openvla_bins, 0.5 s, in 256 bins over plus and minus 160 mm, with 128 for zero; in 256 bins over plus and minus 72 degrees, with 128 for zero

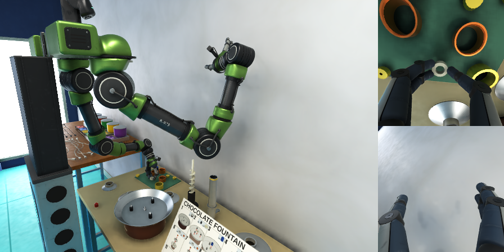R 133 -325 958, -2 -55 84, 64 -65 -41, 126, tips 0 -75 146, 12 74 147, -12 74 147. L -261 363 1492, -2 96 28, 76 20 -63, 23, tips 0 20 145, 12 -20 147, -12 -20 147. Base. Camera 810, 2 -96 -28

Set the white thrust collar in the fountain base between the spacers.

128 128 128 128 128 128 255 128 128 128 128 128 128 128 128 128 133 105 93 130 125 131 17 128 128 128 128 128 128 128 128 128 128 128 128
